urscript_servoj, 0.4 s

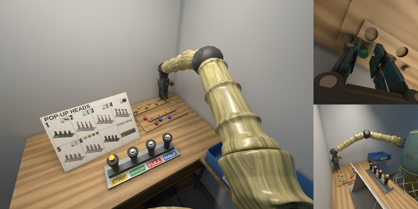R joints 107 23 21 51 -31 -60 -22, 974 -437 61, 0 -1 -100, -38 93 -1, 30. Torso joints 652. Base. Camera 129 -33 712, 72 -30 -63, -38 -93 0
servoj([1.8622, 0.4092, 0.3603, 0.8899, -0.5455, -1.0465, -0.3824])
rq_move(188)
set_torso([0.652])
set_base([0.000, 0.000, 0.0000])

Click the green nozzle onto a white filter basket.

servoj([1.8293, 0.4040, 0.3628, 0.8673, -0.5396, -1.0342, -0.3897])
set_base([0.000, 0.000, -0.0002])
